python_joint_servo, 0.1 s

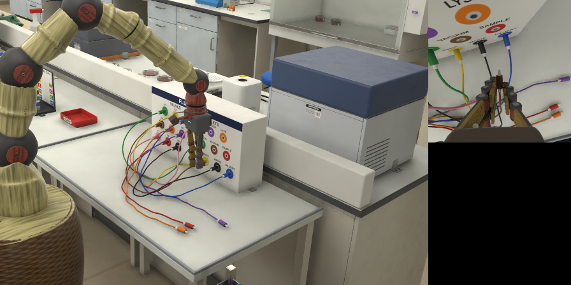R joints 16 9 29 91 -1 47 -2, 581 -156 119, 5 -2 -100, -24 -97 1, 12. Torso joints 131. Base. Camera -499 -1369 889, 63 67 -39, 74 -67 4
arm.servo_j([0.275, 0.165, 0.510, 1.592, -0.009, 0.816, -0.027])
arm.gripper.move(0.012)
torso.move(0.131)
base.move(0.000, 0.000, 0.000)

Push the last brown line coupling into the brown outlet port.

arm.servo_j([0.229, 0.211, 0.483, 1.529, 0.019, 0.862, -0.208])
arm.gripper.move(0.000)
